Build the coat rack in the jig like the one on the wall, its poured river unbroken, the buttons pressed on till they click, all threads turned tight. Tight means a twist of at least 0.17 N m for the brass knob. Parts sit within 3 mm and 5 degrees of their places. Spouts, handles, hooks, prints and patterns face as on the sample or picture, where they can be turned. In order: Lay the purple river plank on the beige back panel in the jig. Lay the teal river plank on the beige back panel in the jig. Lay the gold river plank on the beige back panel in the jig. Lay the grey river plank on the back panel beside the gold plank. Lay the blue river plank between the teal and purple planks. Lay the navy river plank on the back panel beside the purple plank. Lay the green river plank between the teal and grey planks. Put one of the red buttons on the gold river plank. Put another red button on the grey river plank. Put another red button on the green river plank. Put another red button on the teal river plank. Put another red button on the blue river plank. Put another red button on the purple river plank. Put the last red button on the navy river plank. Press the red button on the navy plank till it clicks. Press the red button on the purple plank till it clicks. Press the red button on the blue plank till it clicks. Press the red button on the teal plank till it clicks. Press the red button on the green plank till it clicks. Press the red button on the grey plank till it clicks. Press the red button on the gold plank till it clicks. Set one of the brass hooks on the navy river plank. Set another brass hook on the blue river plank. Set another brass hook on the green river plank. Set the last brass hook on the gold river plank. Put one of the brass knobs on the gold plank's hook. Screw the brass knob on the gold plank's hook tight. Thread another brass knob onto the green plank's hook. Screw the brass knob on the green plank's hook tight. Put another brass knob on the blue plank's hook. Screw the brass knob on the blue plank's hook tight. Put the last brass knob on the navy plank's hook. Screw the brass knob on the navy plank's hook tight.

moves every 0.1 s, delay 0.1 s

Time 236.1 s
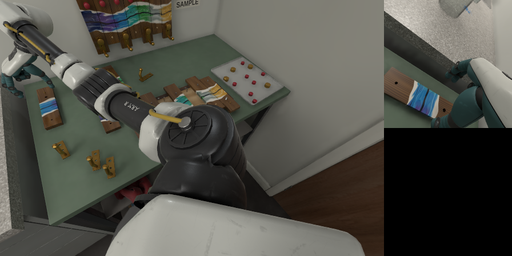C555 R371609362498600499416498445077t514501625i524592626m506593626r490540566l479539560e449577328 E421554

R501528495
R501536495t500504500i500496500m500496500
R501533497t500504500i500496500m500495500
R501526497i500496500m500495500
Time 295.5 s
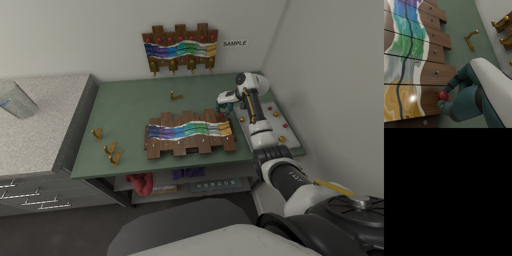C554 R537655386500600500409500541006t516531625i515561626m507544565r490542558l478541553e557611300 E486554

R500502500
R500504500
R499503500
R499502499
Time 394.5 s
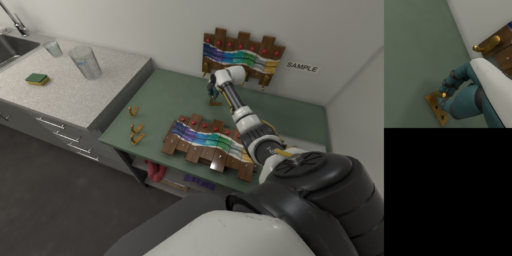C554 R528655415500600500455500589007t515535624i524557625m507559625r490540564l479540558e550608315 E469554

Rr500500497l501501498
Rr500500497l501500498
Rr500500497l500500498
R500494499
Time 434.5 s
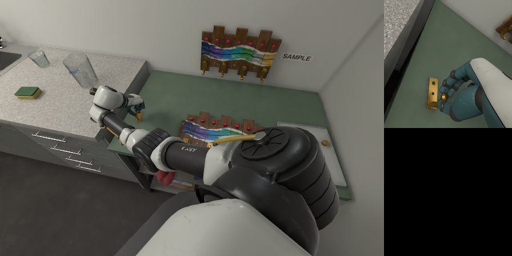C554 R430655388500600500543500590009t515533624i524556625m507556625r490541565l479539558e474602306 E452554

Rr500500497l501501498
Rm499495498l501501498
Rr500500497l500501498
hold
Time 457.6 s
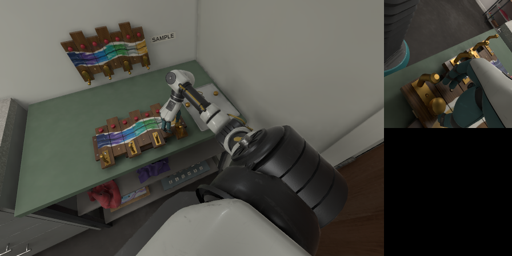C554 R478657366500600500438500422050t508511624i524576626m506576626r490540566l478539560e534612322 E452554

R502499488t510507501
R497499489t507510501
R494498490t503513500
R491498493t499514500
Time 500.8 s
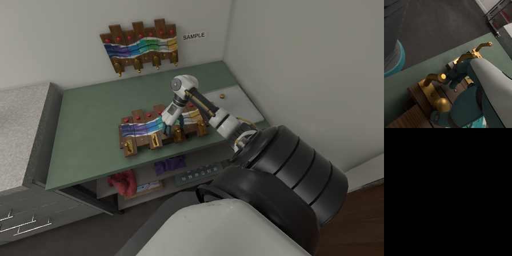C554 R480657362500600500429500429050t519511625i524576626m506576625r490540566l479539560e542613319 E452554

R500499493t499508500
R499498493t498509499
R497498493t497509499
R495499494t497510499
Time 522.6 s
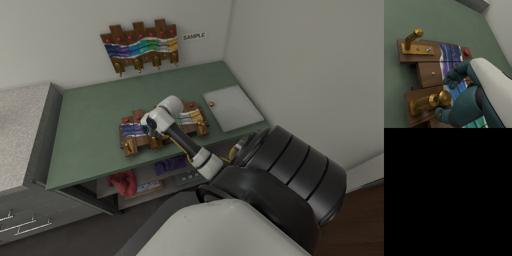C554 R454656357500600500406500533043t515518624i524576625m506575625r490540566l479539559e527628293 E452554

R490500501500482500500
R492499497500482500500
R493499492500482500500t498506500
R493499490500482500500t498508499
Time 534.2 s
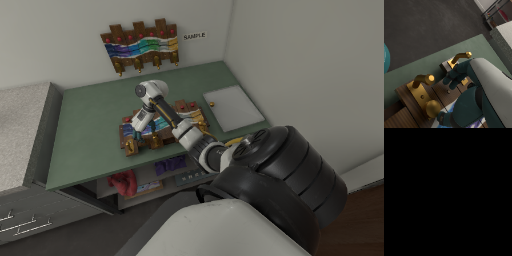C554 R450657354500600500429500430048t509513624i524576625m506575625r490540566l479539559e512619311 E452554

R507499495t510499501
R506499494t509504501
R504499492t508507500
R502499492t506510500
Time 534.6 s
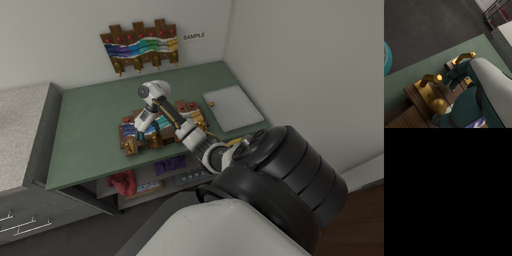C554 R452657353500600500428501430054t516507625i524576625m506575625r490540566l479539559e514619311 E452554

R500498491t503512500
R499498491t501513499
R497499490t500515499
R495498491t500517499
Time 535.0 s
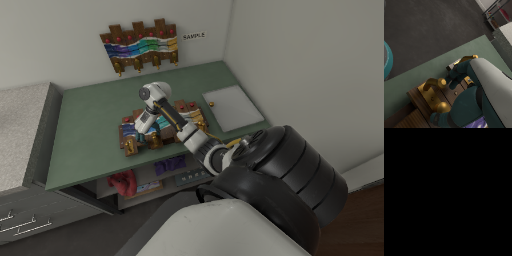C554 R453658351501600501428501430052t518509625i524576625m506575625r490540566l479539559e515621309 E452554

R494498491t499518499
R492498492t499519498
R491498493t498521498
R489498494t497523497
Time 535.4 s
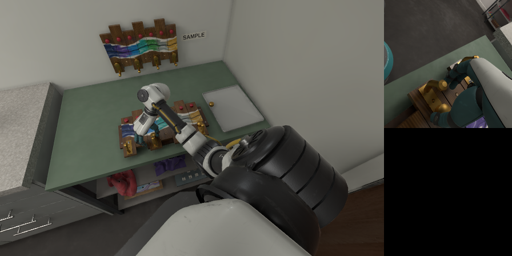C554 R452658350501600501428501431053t520508625i524576625m506575625r490540566l479539559e513621307 E452554

R500498499500500500500t496526497
R501498499t494528496
Rt494528495
hold
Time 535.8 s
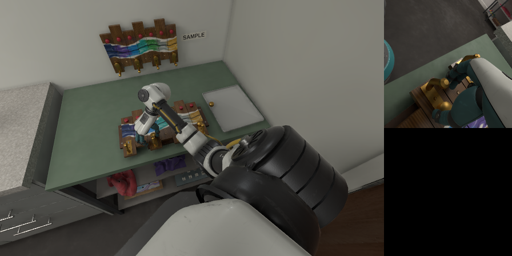C554 R453658350502600501428502431047t518514625i524576625m506575625r490540566l479539559e515621308 E452554

Rt495525495
Rt495525495
R496497496t494525495
R503497496499498503500t494525494
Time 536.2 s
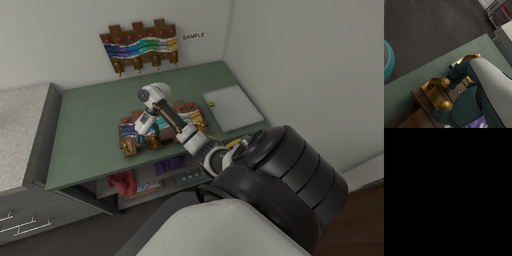C554 R453658350503600501427503431045t517516625i524576625m506575625r490540566l479539559e515621308 E452554

R508497499499498504500t495525494
R508497505
R504497511499499502500
R497497515498499503500t498510497
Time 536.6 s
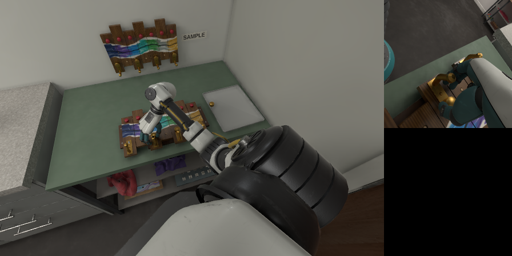C554 R458658353499600499429499430027t515533621i524576625m506575625r490540566l479539559e521620311 E452554

R492497515497500504500t497503499
Rt494498500
R494497504t492495501
Rt495494501
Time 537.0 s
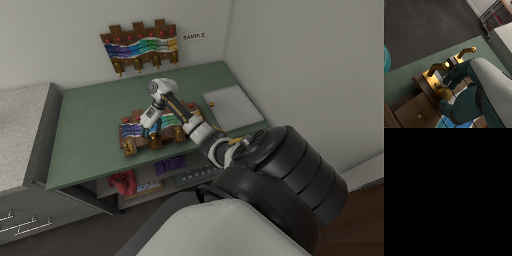C554 R456658357496600497429495430028t513532622i524576625m506575625r490540566l479539559e519617315 E452554

Rt498492502
Rt503490502
Rt504491502
R502498499t504494501
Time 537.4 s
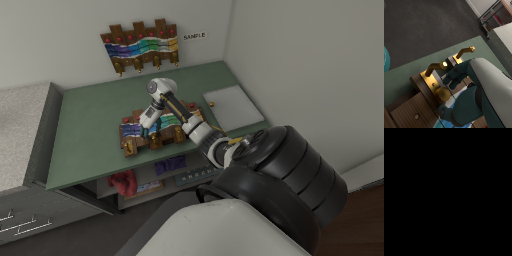C554 R456657357496600497429495430040t513521624i524576625m506575625r490540566l479539559e519617315 E452554

R502499499
R502499499
hold
hold
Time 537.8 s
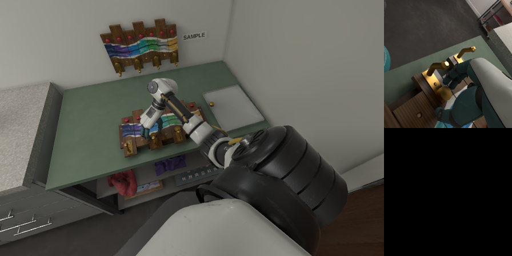C554 R457658357496600497429495430042t515518624i524576625m506575625r490540566l479539559e520617315 E452554

R500498498t500502500i500499500m500499500
R498498496t500513500i500488500m500488500
R496498494501500499500
Rt500512500i500487500m500488500
Rt501504499i500498499m500498499
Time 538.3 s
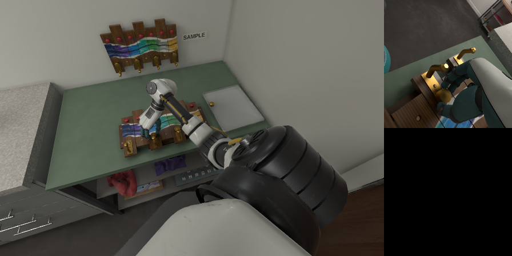C554 R456657356497600498429496430022t515527625i524565626m506564626r490540566l479539559e519618314 E452554

Rt502522492i499492497m500493496r500500498l500501498
Rt505537483i497485494m500486492r500500497l501500497
Rt506542478i497481492m499482490l501500497
R499497498500504500500t506542478i497478491m499480490r500500497l501501498
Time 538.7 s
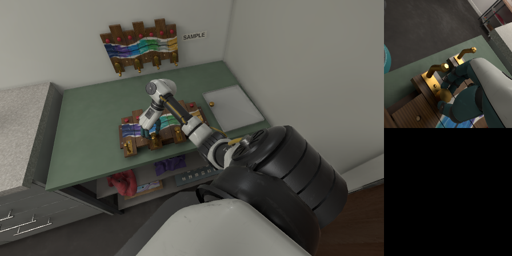C554 R456658356497600498429496430018t515531624i523564625m506564624r490540563l479539557e519618314 E452554

R499497497500512500500r500500497l501500498
R499497497500518500500l500500498
R499497497500520500500r500500497l500500498
R499497498500521501500t508540479i495481492m500481491l500500498
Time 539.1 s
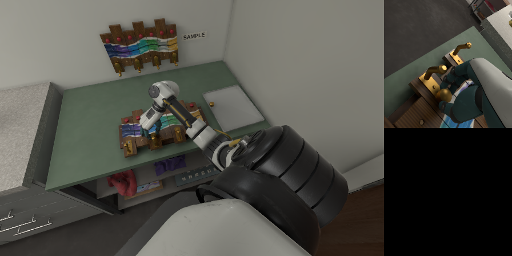C554 R456658356497600498415497447017t511531624i525562625m505564624r490540560l479540554e525620311 E452554

R499497498500521501500t509538481i496483493m500481492r500501497l500501498
R498497499500521501500t510537482i496484494m500482492l500501498
R498498499500520500500t511536483r500501498
R499498499500521500500t512534484i497485494m498482492r500501499l500501499
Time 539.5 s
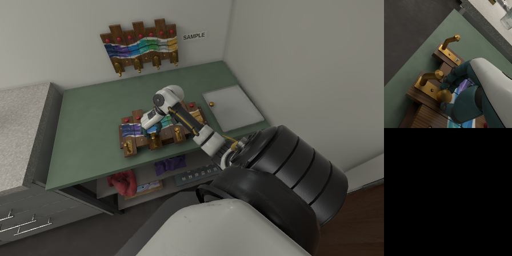C554 R456658356496600499405496470017t510531624i524562625m507564625r490541557l478541552e530622308 E452554

R499497499501521500500t513534485i497485495m498483492l500501499
R499497499501520500500t513533486r500501499
R499498499500520500500r500501499
R499498499500516500500t513532486m499484493r499501499
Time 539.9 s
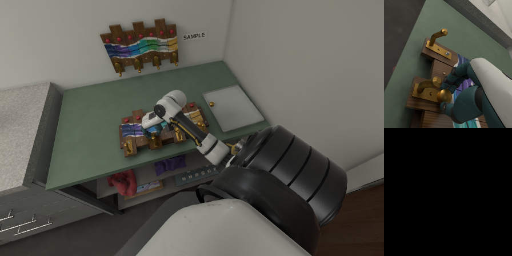C554 R456658356496600500400496502017t510531624i524562625m506564625r490542556l478542551e534625300 E452554

R499497500501509500500
Rt515531487i497486495r500501500
hold
Rm500485493
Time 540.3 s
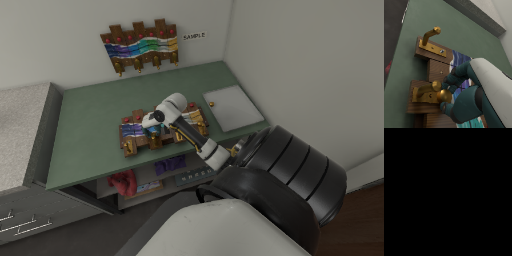C554 R456658356496600501401496509018t510531624i524562625m505564625r490543556l478542551e534626298 E452554

R499498499500502500500t515531487
R499498499500509500500i497486495
R499498499500515500500
R500497499500512500500t516531487
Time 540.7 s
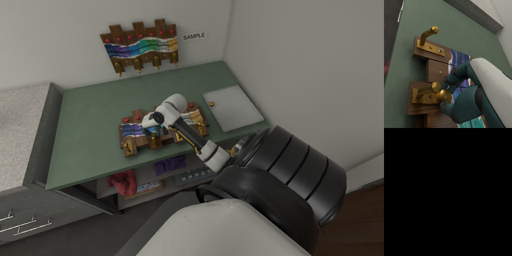C554 R456658356496600501401496517018t510531624i524563625m506564625r490543556l478542551e534627297 E452554

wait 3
Rt517531486
R499497500
R498497500
Rt518533485i497485494m499484493
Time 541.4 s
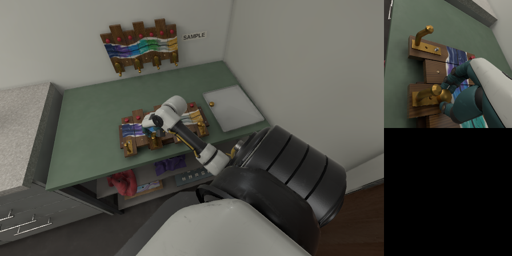C554 R456658356496600501403496523018t511530624i524563625m506564625r490543556l478542551e533628295 E452554

hold
hold
R498497499500495498500t510518495i498492498m499492497
R498497500500488496500t498500500i500500501m501500500
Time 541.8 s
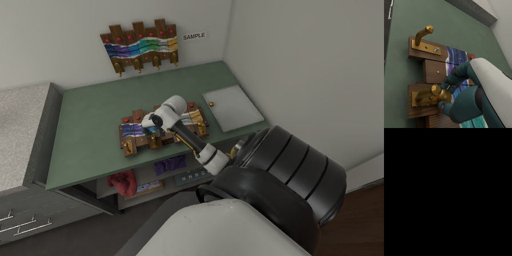C554 R456657356496600501403496523018t514530624i524563625m506564625r490543556l478542551e533628295 E452554

R498496500499486497500t498498500i500502500m500502500
R499495499500489499500t498497499i500504500m500505500
R500490499500493500500t499491499i500510499m500511500r500499502l500499501
R501485499t501486499i500513500m500512500r500498504l501497503
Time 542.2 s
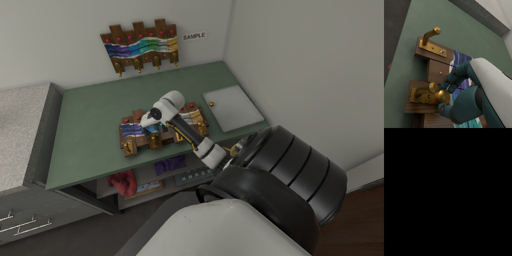C554 R456656356500600500400500505026t512526624i524566625m506568625r490543556l478542551e531626300 E452554

R505478502500502500500t502490500m500508500r500499503l500499504
R510475507500507500500t502496500r500499506l500499503
R522482517500514500500l500501504
R534492526500521500500t501501500r500499505l501499504
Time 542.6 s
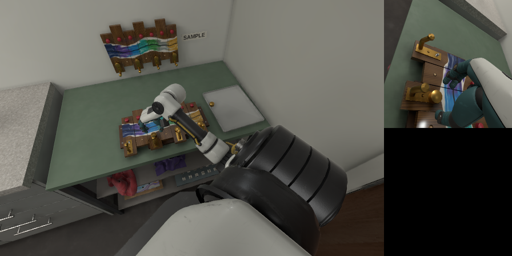C554 R458649358500600501400500508048t514514624i524578625m506578625r490541561l478540555e534624304 E452554

R540499530499524500500r500500502l501499504
R541501531500524500500r500500502
R540503531500524500500
R539503531500524500500
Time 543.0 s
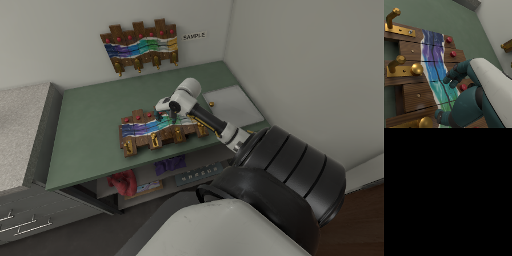C554 R475648372500600500410500543047t514515624i524578625m506578625r490540566l479539559e558613311 E452554

R539503532500525499500
R540503532501525499500
R539503531501524500500
R540503532500525500500
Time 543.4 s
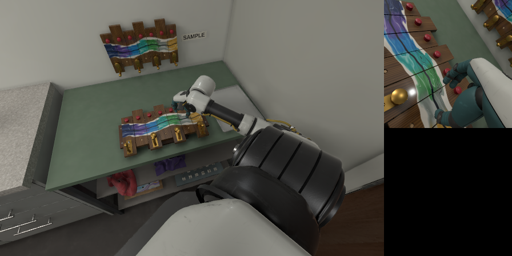C554 R490649384500600500427500568047t514515624i524578625m506578625r490540566l479539560e567604314 E452554

R540503531500525500500
R540504531500524500500
R539505531500524500500
R539505531500524499500
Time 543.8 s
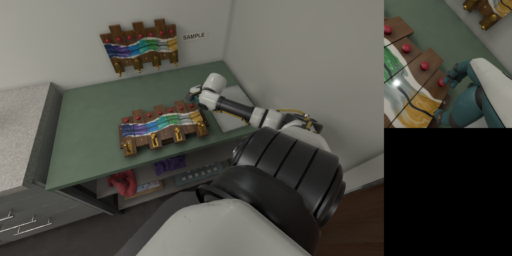C554 R507651397499600500455500589047t514515624i524578625m506578625r490540566l479539560e574596317 E452554

R536505528501522499500
R530504524501519499500
R522503518500515500500
R515501512500510500500
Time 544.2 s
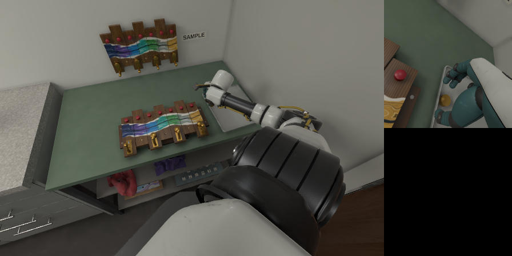C554 R522654409500600500485500599047t514515624i524578625m506578625r490540566l479539560e572596318 E452554

R508500505500505499500
R502499501
hold
R499499499501500500500
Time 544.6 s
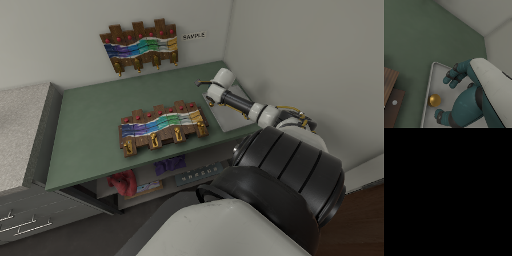C554 R526655413500600500495500600047t514515624i524578625m506578625r490540566l479539560e570597319 E452554

hold
hold
R500506499t501505500i500495500m500495500
R500515499
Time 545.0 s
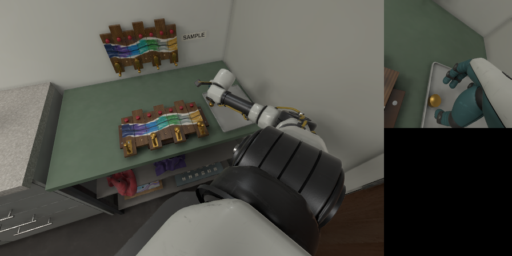C554 R526655413500600500495500600047t514515624i524578625m506578625r490540566l479539560e570598319 E452554

R500519499i500495500m500495500
R500518499t500504500i500495500m500495500
R499514499i500495500m500495500
R499509499t500503500i500495500m500495500
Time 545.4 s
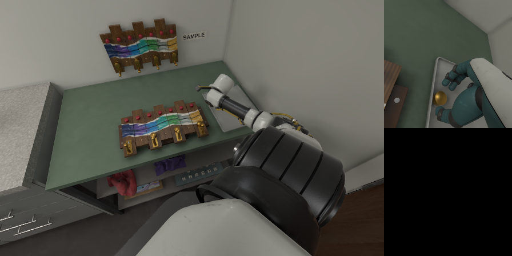C554 R527663413500600500495500600034t515521624i524571625m506570625r490540566l479539560e565604316 E452554

R499503500t500503500i500495500m500495500
Rt500503500i500495500m500495500
Rt500503500i500495500m500495500
Rt500503500i500495500m500495500
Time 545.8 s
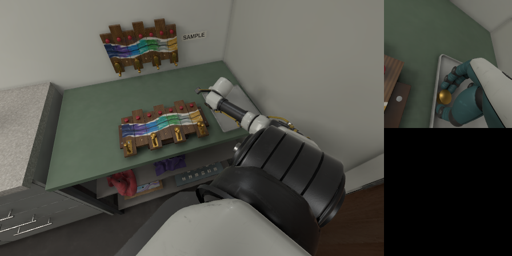C554 R526665413500600500495500600026t515524624i524565625m506565625r490540566l479539560e564605316 E452554

Rt500501500i500494500m500495500
Ri500499500m500499500
Rt500507499i499498499m500498499r500500499l500501499
Rt501512498i499497499m500497498r500500497l501500497
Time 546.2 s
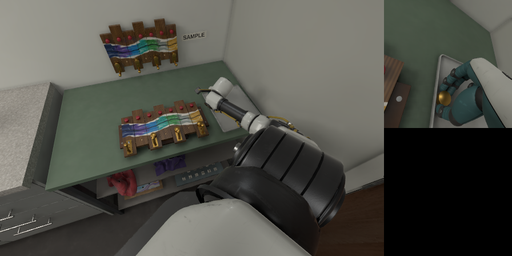C554 R526665413500600500495500600022t515524624i524561626m506561626r490540566l479539560e564605316 E452554

Rt501513497i499495498m500496497l501500497
Rt501513497i499493498m500493497r500500497l501500497
Rr500500497l500500497
hold
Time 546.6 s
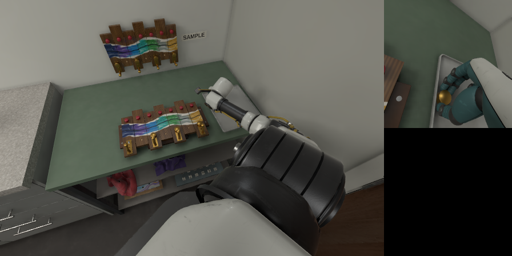C554 R526665413500600500495500600020t515526624i524561626m506562625r490540562l479539556e564605316 E452554

Rr500500497l500500498
R499499498l500501498
Rr500501497
hold
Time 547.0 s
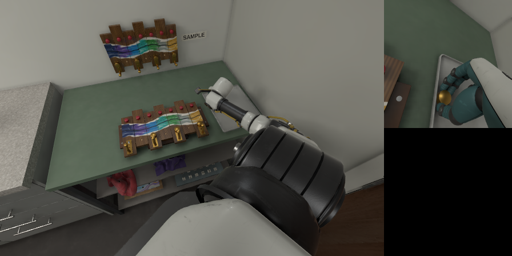C554 R526665413500600500495500600020t515526624i524561626m507561625r491540559l479539553e564605316 E452554

Rr499501498l500501499
hold
hold
R500492500m499494498r500501499l500501499
R498485498
